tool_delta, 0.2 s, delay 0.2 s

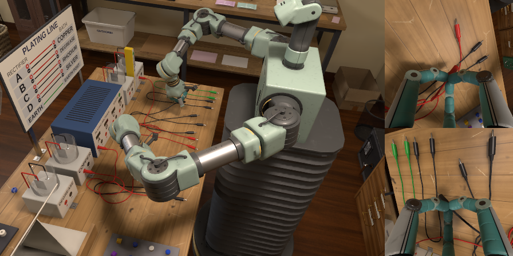R -2 931 1144, 25 94 25, -65 35 -68, 2, tips 0 -8 130, 8 3 133, -10 4 132. L -103 928 713, 32 95 -2, 94 -32 -12, 2, tips 0 7 129, 9 -4 132, -9 -4 132. Base. Camera 1829, 4 69 72, 100 -6 0

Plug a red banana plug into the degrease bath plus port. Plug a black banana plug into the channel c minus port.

R477535468493479441498t500504498i490496493m510496493 L437468472501471586498t500497498i491503494m509503494 B500500500
